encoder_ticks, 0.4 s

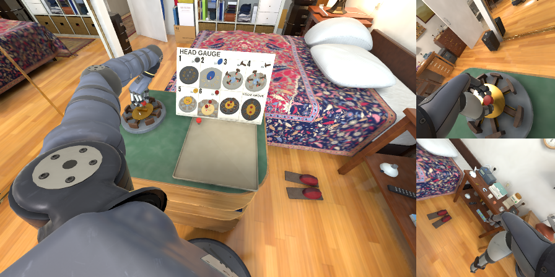R joints 113 43 -93 108 -107 103 -83, 539 -212 294, 0 0 -100, 80 -60 0, 96, tips 15 -12 123, 21 106 124, 4 106 125, -13 107 122, -28 104 102. L joints 77 65 -87 40 71 -111 143, 393 694 69, 0 0 -100, 99 -17 0, 20, tips 15 -29 125, 24 -63 127, 7 -64 126, -10 -40 66, -21 -39 59. Torso joints 597. Base. Camera 109 49 553, 49 41 -77, 64 -77 0
3337,2533,986,3277,835,3222,1098,96,15,-12,123,21,106,124,4,106,125,-13,107,122,-28,104,102,2927,2786,1063,2508,2859,783,3678,20,15,-29,125,24,-63,127,7,-64,126,-10,-40,66,-21,-39,59,597,0,0,2048

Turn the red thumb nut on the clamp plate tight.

3338,2532,986,3277,836,3223,1099,96,15,-12,123,21,106,124,4,106,125,-13,107,122,-28,104,102,2920,2865,1054,2698,2802,839,3583,4,16,-41,121,22,-57,123,6,-60,123,-10,-40,63,-20,-39,56,597,0,0,2048
